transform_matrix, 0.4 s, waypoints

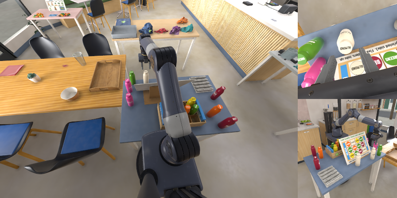R 691 96 1036, -1 0 -100, -3 -100 0, 51. Base. Head -6 57. Camera 12 147 1602, 54 -6 -84, -11 -99 0
matrix: 1.000 -0.027 -0.010 0.691 -0.027 -1.000 -0.002 0.096 -0.010 0.002 -1.000 1.036; gripper: 0.051
base: 0.000 0.000 0.000
head: -0.108 0.999

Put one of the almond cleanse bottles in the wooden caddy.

matrix: 1.000 -0.019 -0.002 0.696 -0.019 -1.000 -0.004 0.099 -0.002 0.004 -1.000 1.030
head: -0.109 0.998
